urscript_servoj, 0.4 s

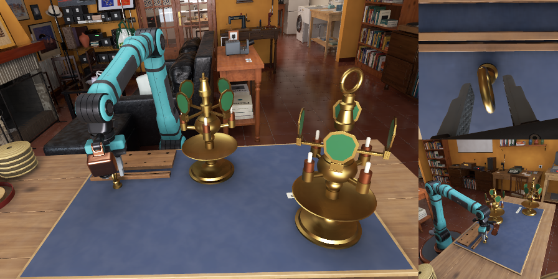R joints -9 5 99 0 76 -18, 695 104 916, -1 0 -100, -46 89 0, 36. Base. Camera 1294 641 1405, -83 -29 -47, -28 96 -8
servoj([-0.1636, 0.0881, 1.7212, -0.0008, 1.3350, -0.3147])
rq_move(171)
set_base([0.000, 0.000, 0.0000])

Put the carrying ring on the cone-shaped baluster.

servoj([-0.1639, 0.0885, 1.7471, 0.0016, 1.3014, -0.3236])
set_base([0.000, 0.000, -0.0001])
